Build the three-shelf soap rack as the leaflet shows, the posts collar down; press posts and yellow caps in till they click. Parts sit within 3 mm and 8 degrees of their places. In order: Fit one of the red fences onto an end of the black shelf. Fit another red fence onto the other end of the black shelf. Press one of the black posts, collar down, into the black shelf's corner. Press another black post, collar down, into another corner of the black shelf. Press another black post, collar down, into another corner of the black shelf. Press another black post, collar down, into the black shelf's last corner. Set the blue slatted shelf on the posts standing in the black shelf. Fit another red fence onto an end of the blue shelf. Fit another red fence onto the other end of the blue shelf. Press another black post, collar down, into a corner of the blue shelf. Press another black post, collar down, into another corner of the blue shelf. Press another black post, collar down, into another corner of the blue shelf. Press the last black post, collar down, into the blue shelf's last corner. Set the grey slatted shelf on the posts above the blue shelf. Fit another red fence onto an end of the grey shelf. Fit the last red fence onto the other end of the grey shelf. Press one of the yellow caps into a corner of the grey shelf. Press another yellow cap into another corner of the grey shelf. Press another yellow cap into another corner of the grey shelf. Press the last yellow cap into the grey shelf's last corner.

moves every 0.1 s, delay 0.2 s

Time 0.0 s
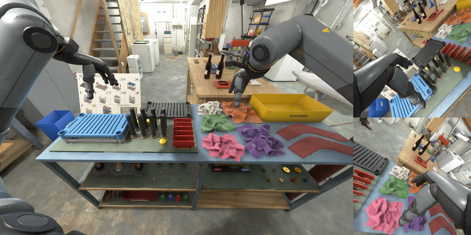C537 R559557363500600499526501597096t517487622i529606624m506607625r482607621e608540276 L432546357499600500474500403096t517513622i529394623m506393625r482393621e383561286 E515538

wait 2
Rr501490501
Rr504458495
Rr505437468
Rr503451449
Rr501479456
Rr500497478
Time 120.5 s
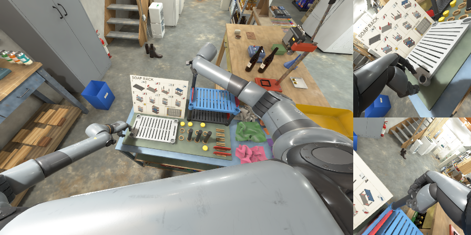C558 R529628415503600502488498599015t516530623i525561624m506562625r486543556e579581313 L415688337500600500451500413019t516478623i526429625m506456575r487460566e382585249 E490559

R500495500
hold
hold
hold
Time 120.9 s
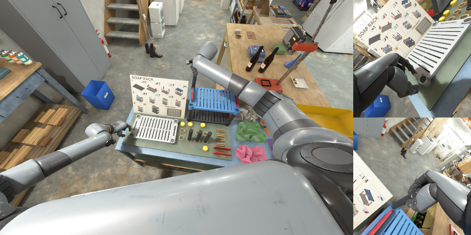C559 R529627415503600502488499599015t516530623i525561624m506562625r486543556e579581313 L415687337500600500451500413019t516478623i526429625m506456575r487460566e382585248 E490559

hold
R499501500t503526491i499487495m500486494
R499503499t501509498i500495499m500495499
R499503499t500499500i500501500m500501500
Rt500499500i500501500
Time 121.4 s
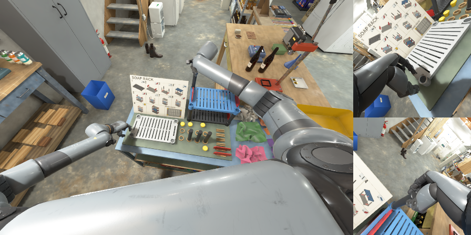C559 R529628415503600502488498599016t516529623i525561624m506562625r486543556e579581313 L415687337500600500451500413019t516478623i526429625m506456575r487460566e382585248 E490559

R500501499t500499499i500501499m500502499
R500499499t500498500i500502500m500502500
R500494499t500495500i501505500m500505500r500499502
R500487500t501490500i501512500m500511499r500499505
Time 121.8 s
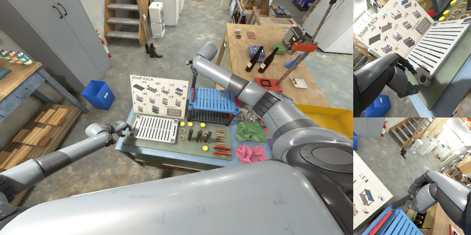C558 R529628415503600502488498599020t516527623i525563624m506565625r486543556e579581313 L415688337500600500451500413019t516478623i526429625m506456575r487460566e382585248 E490559

R500478499t501488500i501514500m500514499r500498507
R500474495m500509500r500498506
R498481486500499500500t500496500r500499505
R495491476499498500500
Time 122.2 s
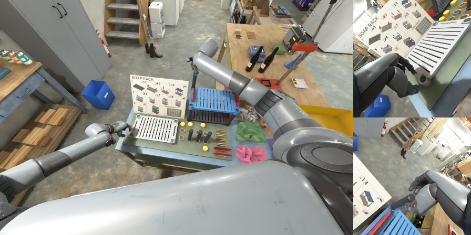C559 R529621415503600502488498599044t517517623i526577625m506578624r487541562e581579313 L415688337500600500451500413019t516478623i526429625m506456575r487460566e382585248 E490559

R493502465499496500500e520504486
R491508456500495500500r500500501
R492513452499495501500
R492516451499495501500
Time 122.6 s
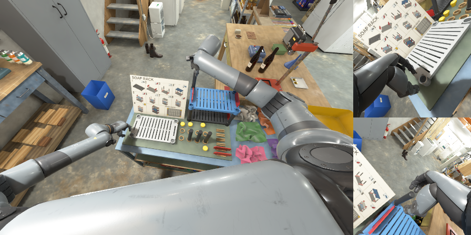C559 R526618403503600502484498599049t517514623i526579625m506579625r487540566e589581307 L415688337500600500451500413019t516478623i526429625m506456575r487460566e382585248 E490559

R493520451499495501500
R494523452498495500500
R496526454498495500500e518507475
R497528455499496501500
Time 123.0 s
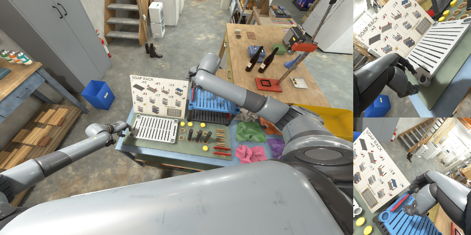C558 R523626381501600502476499597049t517514623i526579625m506579625r487540566e598586296 L415688337500600500451500413019t516478623i526429625m506456575r487460566e382585249 E490559

R498530455499496501500
R499531456499496500500
R500532459499497500500
R500534459499497501500
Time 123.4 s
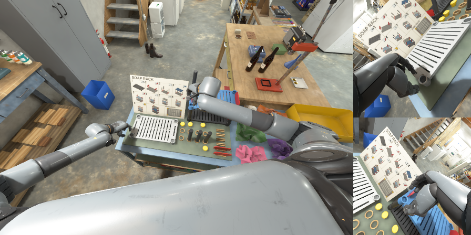C559 R522639361501600500470500595049t517514623i526579625m506579625r487540566e604590284 L415687337500600500451500413019t516478623i526429625m506456575r487460566e382585248 E490559

R501534460499496501500
R501534460499497500500e507505474
R501531466500497500500
R501527474
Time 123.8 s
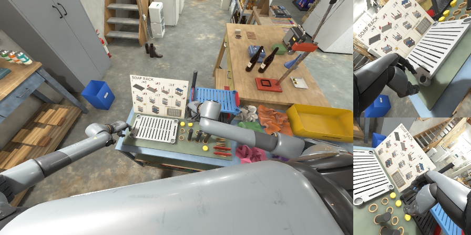C558 R522655341501600499465501594049t517514623i526579625m506579625r487540566e607593271 L415687337500600500451500413019t516478623i526429625m506456575r487460566e382585248 E490559

R500521484499499500500
R500513494
R500507499
R500504500
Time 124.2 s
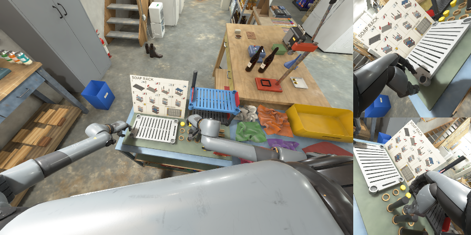C558 R522664333500600499463501593049t517514623i526579625m506579625r487540566e607596266 L415687337500600500451500413019t516478623i526429625m506456575r487460566e382585249 E490559

R500502500
hold
hold
R500504500t500503501i500497500m500497500
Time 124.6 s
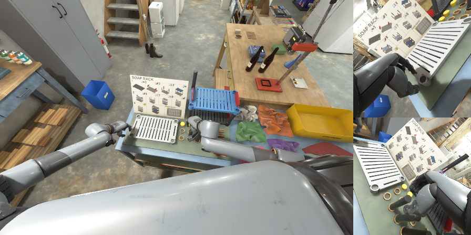C559 R522666333501600499463501593049t517514623i526579625m506579625r487540566e606596265 L415687337500600500451500413019t516478623i526429625m506456575r487460566e382585248 E490559

R501509501t500505501i500495500m500495500
R501512501m500495500
R500514500501500501500t500505500i500495500m500495500
R500513500t500505500i500495500m500495500
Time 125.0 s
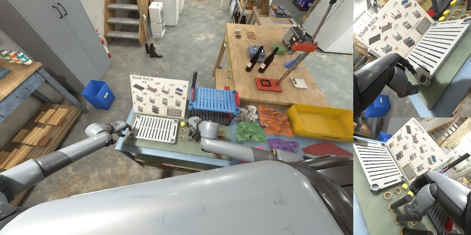C558 R522668333500600499463501593042t517518624i526575625m506576625r487540566e606597265 L415687337500600500451500413019t516478623i526429625m506456575r487460566e382585248 E490559

R500510499t500505500i500495500m500495500
R500506500t500505500i500495500m500495500
R500503500t500505500i500495500m500495500
Rt500505500i500495500m500495500
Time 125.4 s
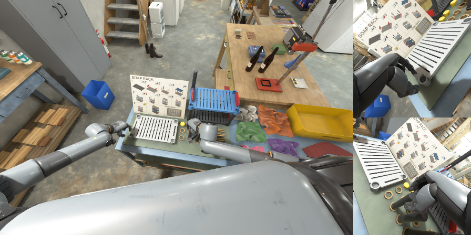C558 R522673333500600499463500593030t517523624i526570625m506569625r487540566e604599264 L415687337500600500451500413019t516478623i526429625m506456575r487460566e382585248 E490559

Rt500505500i500495500m500495500
Rt500506500i500495500m500495500
Rt500502500i500499500m500499500
R500499500t501515495i500494498m500494497r500500499
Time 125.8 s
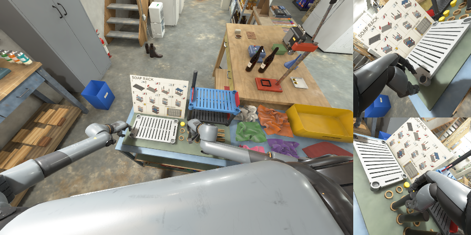C559 R522674333500600500463500593019t517528624i525564625m506564625r487540566e604599264 L415687337500600500451500413019t516478623i526429625m506456575r487460566e382585248 E490559

R500494500t503528489i499488495m500488494r500500497
R501487501t504536483i499482493m500483491
R504477503t504534485m500483492r500500497
R509468507500501500500m500482492r500500497e513482509
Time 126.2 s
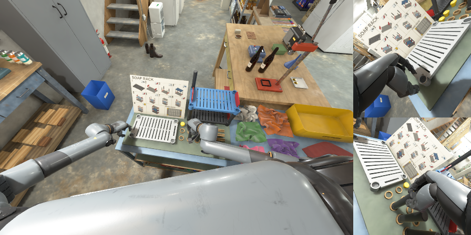C559 R522671333500600500463500593016t517531623i525563624m506563624r487540564e605598264 L415687337500600500451500413019t516478623i526429625m506456575r487460566e382585248 E490559

R518464514500504500500t505533485i498482493r500500497
R526462522500506500500r500500497
R529462525500506500500
R530462526500507499500r500501497
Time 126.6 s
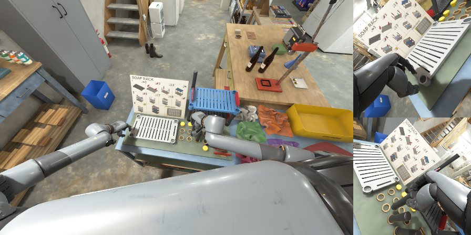C558 R530656339499600500468500595015t516531623i525563624m506563625r487540560e612589267 L415687337500600500451500413019t516478623i526429625m506456575r487460566e382585249 E490559

R530462526500507499500
R530462526500507500500e513465509
R530463527500507500500r500501499
R531464527500507499500
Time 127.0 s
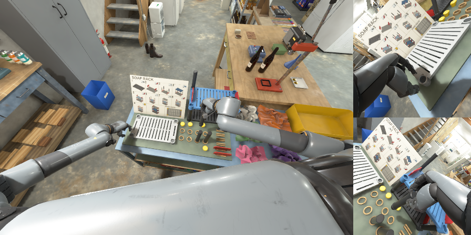C558 R545637352499600500479500598015t516531623i525563624m506563625r487541557e618575270 L415688337500600500451500413019t516478623i526429625m506456575r487460566e382585248 E490559

R531464528500508499500
R531465529500508500500
R533468531500508500500
R534472532500509499500
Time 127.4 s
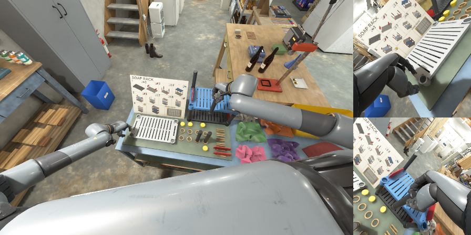C559 R558621365499600500491500600015t516531623i525563624m506563625r487542557e621562273 L415688337500600500451500413019t516478623i526429625m506456575r487460566e382585248 E490559

R536478534501509499500
R539483535501509499500
R540487535500508500500
R541489536500508500500
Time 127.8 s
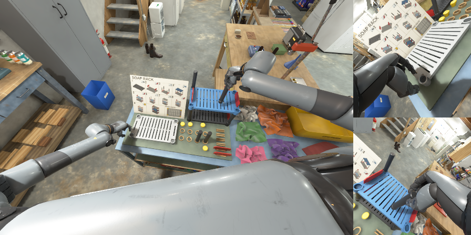C558 R573613378500600501503499600015t516531623i525563624m506563625r487542557e621557277 L415688337500600500451500413019t516478623i526429625m506456575r487460566e382585249 E490559

R541492535501508499500
R540495535501508499500
R539500534501509499500
R536507531501509499500
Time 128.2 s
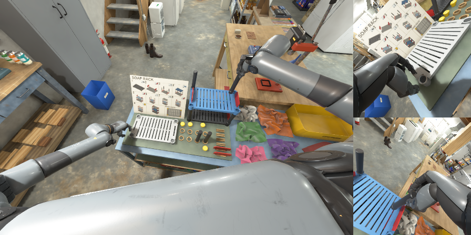C558 R591609394500600501515499599015t516531623i525563624m506563625r487542557e618560284 L415688337500600500451500413019t516478623i526429625m506456575r487460566e382585248 E490559

R527519523
R516528514
R508525506
R503515501
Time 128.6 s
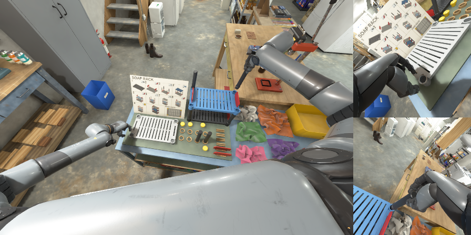C559 R603616405500600501523499597015t516531623i525563624m506563625r487542557e612566290 L415688337500600500451500413019t516478623i526429625m506456575r487460566e382585248 E490559

R500508499
R499504499
hold
R500501500
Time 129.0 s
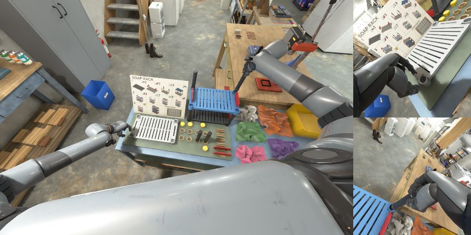C558 R603620405501600501523498597015t516531623i525563624m506563625r487542557e612568291 L415688337500600500451500413019t516478623i526429625m506456575r487460566e382585249 E490559

hold
hold
R499502498501500501500e503497496
R498506496502500501500
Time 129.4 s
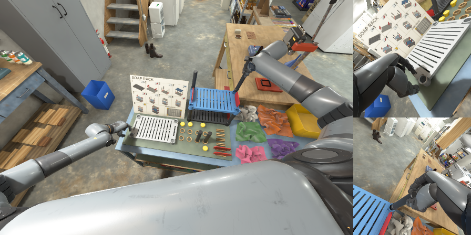C559 R603621405501600502523498597015t516531623i525563624m506563625r487542557e611568291 L415688337500600500451500413019t516478623i526429625m506456575r487460566e382585248 E490559

R499509497
R499510499
R500513500
R500516500t506533485i498481493m500482491r500501500
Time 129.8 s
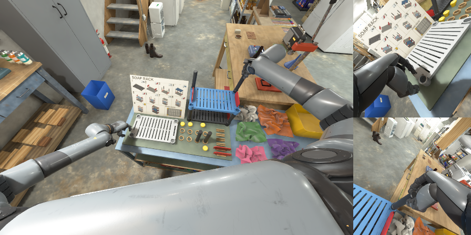C558 R603624404500600503523497597015t516531623i525563624m506563625r487542557e612569290 L415687337500600500451500413019t516478623i526429625m506456575r487460566e382585249 E490559

R500515500
R500514499
hold
hold
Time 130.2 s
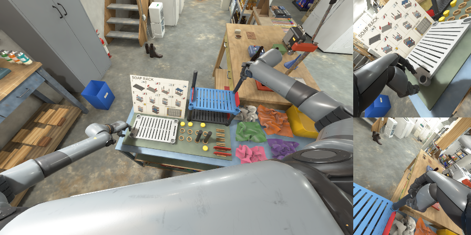C558 R603627405500600504523496597015t517532623i525563624m506563624r486543557e612571291 L415687337500600500451500413019t516478623i526429625m506456575r487460566e382585249 E490559

R501508500t504533484i499482493m500483492
R501503500
R501499500
R500495499
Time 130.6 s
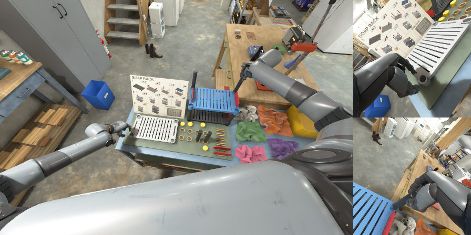C558 R603627405500600504523497597015t516532623i525563624m506563624r486543557e611571290 L415687337500600500451500413019t516478623i526429625m506456575r487460566e382585249 E490559

R499494499
R499493500
hold
hold
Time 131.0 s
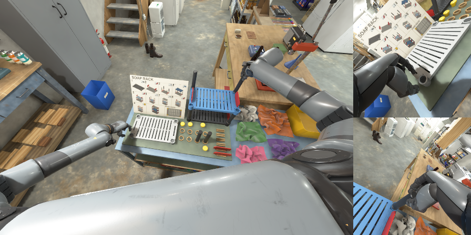C559 R603626404500600503523497597015t516532623i525563624m506563624r486543557e612570289 L415687337500600500451500413019t516478623i526429625m506456575r487460566e382585248 E490559

hold
hold
R500501499t502518494i499491497m500491496
R500503499t500501500i500499500m500499500
R500503499t500499500i500501500m500501500
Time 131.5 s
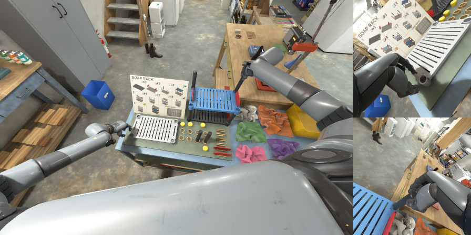C559 R603626404500600503523497597016t516531623i525563624m506563624r486543557e612570289 L415687337500600500451500413019t516478623i526429625m506456575r487460566e382585248 E490559

Rt500499500i500501500m500501500
Rt500499499i500502499m500502499
R499497499t500498500i500502500m500502500
R499492499t500491500i501508500m500508500r500499504
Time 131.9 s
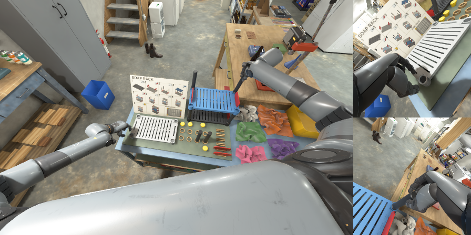C559 R603627404500600503523497597021t516529623i525566625m506566625r486543557e611570290 L415687337500600500451500413019t516478623i526429625m506456575r487460566e382585248 E490559

R500487499t500486501i501513501m500513500r500498506
R499480499i501510500r500498507
R497475497m500505500r500499505
R492482491500496500500r500500504
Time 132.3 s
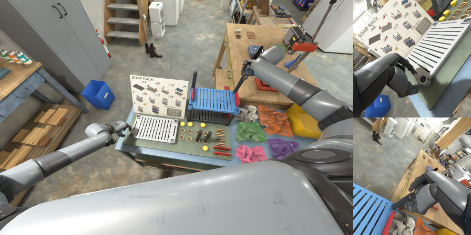C559 R603623404500600503523497597042t516518624i526576625m506577625r487541562e613568289 L415687337500600500451500413019t516478623i526429625m506456575r487460566e382585248 E490559

R486494483500492500500r500500502
R478501474500487500500t501500500
R470505466499484500500e514482478
R466509462499483500500
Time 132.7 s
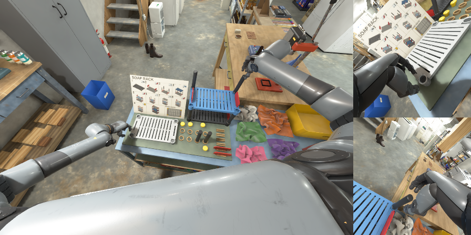C559 R598617399500600504515496599048t516514624i526579625m506579625r487540566e617564283 L415687337500600500451500413019t516478623i526429625m506456575r487460566e382585248 E490559

R465512461499482500500
R464515461499482500500
R464517461498484500500
R465519462498486501500
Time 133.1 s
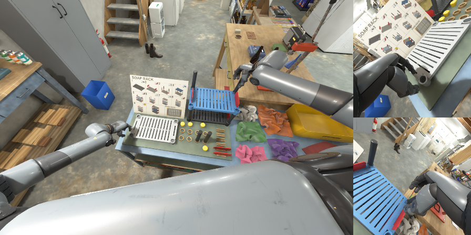C558 R583621383500600503488497599048t517514624i526579625m506579625r487540566e622556274 L415687337500600500451500413019t516478623i526429625m506456575r487460566e382585249 E490559

R466522463499487501500
R467524463499488500500
R468525464499490500500
R468528465499491501500
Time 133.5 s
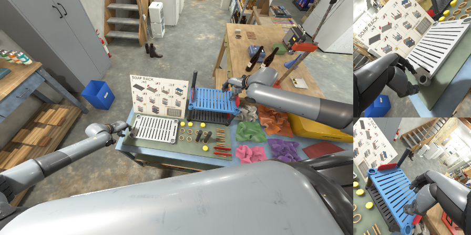C559 R568630366500600501468499595048t517514624i526579625m506579625r487540566e623557269 L415687337500600500451500413019t516478623i526429625m506456575r487460566e382585248 E490559

R469530466500491501500
R470530467500491500500
R470531467499491500500
R470531467499492500500
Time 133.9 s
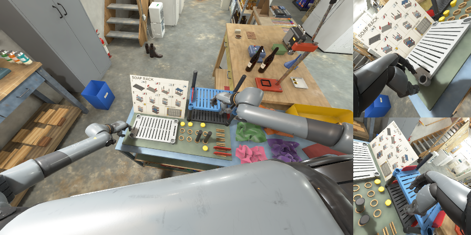C559 R552645348500600501453499588048t517514624i526579625m506579625r487540566e622568264 L415687337500600500451500413019t516478623i526429625m506456575r487460566e382585248 E490559

R471530468500492500500
R474529472500493500500
R480527477499494501500
R489520487
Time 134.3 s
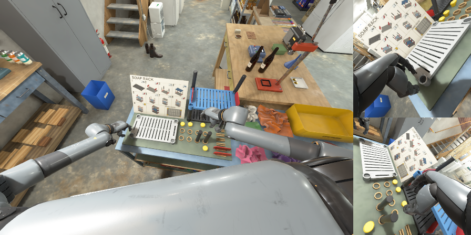C558 R541657336500600500443500582048t517514624i526579625m506579625r487540566e618581259 L415687337500600500451500413019t516478623i526429625m506456575r487460566e382585248 E490559

R496513495500499500500
R499508499
R500504500
R500502500
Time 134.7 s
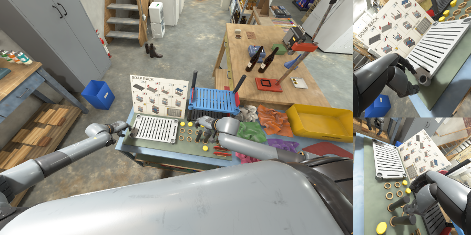C559 R537665331500600499440501580048t517514624i526579625m506579625r487540566e615586257 L415687337500600500451500413019t516478623i526429625m506456575r487460566e382585248 E490559

hold
R500500500
hold
Rt500503500i500497500m500497500
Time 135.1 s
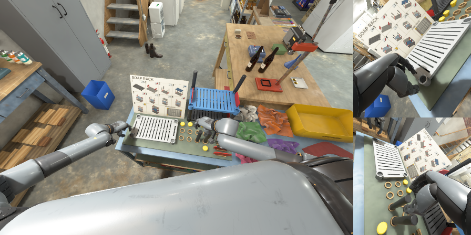C558 R537665331500600499440500580048t517514624i526579625m506579625r487540566e615586257 L415687337500600500451500413019t516478623i526429625m506456575r487460566e382585248 E490559

R500504500t500505500i500495500m500495500
R500509500t500505500m500495500
R500512500t500505500i500495500m500495500
R500513500t500505500i500495500m500495500
R500512500t500505500i500495500m500495500
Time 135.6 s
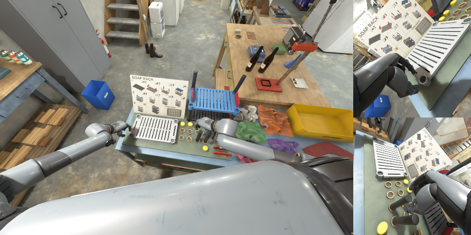C558 R537668331500600499440501580039t517519624i526574625m506574625r487540566e614588257 L415687337500600500451500413019t516478623i526429625m506456575r487460566e382585248 E490559

R500509500t500505500i500495500m500495500
R500506500t500505500i500495500m500495500
R500503500t500505500i500495500m500495500
R500501500t500505500i500495500m500495500
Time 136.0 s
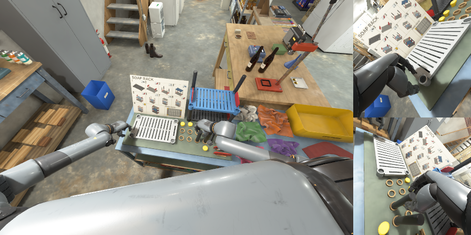C559 R537673331500600499440501580026t517525624i525568625m506568625r487540566e612591256 L415687337500600500451500413019t516478623i526429625m506456575r487460566e382585248 E490559

Rt500506500i500495500m500495500
Rt500507498i500497499m500497499
Rt502521493i499492497m500492496r500500498
Rt504532486i499486494m500486492r500500497
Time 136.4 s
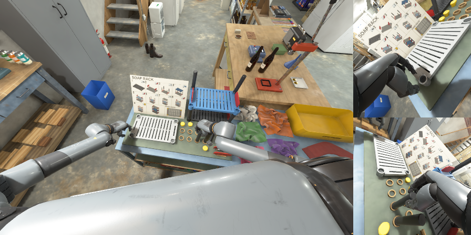C558 R537673331500600499440500580018t517529624i525563625m506563625r487540566e612591256 L415687337500600500451500413019t516478623i526429625m506456575r487460566e382585248 E490559

R500495500t504535484i499483493m500483491r500500497
R500488500i499482494m500482492r500500497
R502477501t504533485r500500497
R505468504500501500500r500500497
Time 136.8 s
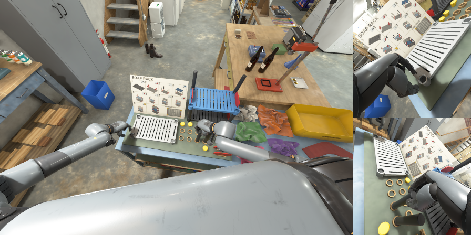C559 R537671331500600499440500580015t517532623i525563624m506563624r487540563e613590256 L415687337500600500451500413019t516478623i526429625m506456575r487460566e382585248 E490559

R512463511500504500500i499482493r500500497e515472509
R519461519500507500500
R524461523500508500500r500501498
R525463523500508500500
